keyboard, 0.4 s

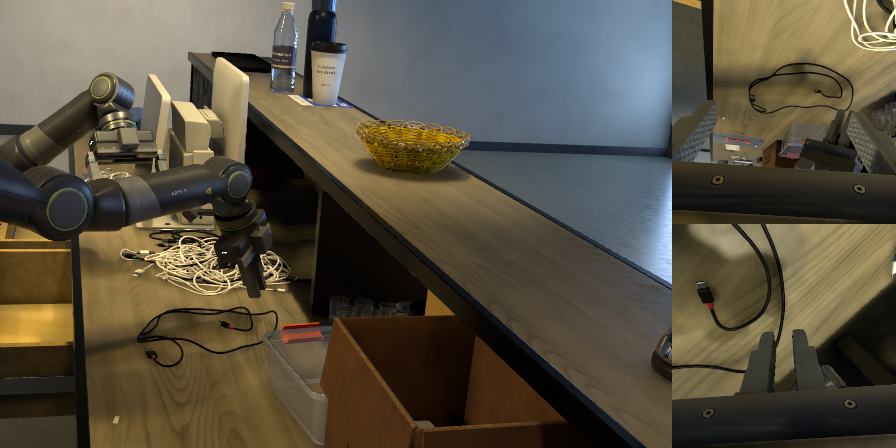R -88 535 1477, 28 93 24, 31 -32 89, 14. L -326 426 1602, 33 76 -55, 86 0 51, 110. Camera 600, 2 27 96, 100 -9 0

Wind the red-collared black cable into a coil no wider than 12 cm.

R> a14 r8 s9 k14 q43 l5 z7
